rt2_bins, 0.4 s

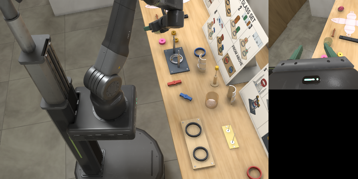R 253 453 138, -50 59 -63, 80 59 -8, 76. Camera 332 -775 1226, -11 60 -79, 99 4 -11

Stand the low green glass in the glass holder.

0 136 179 107 124 115 75 79
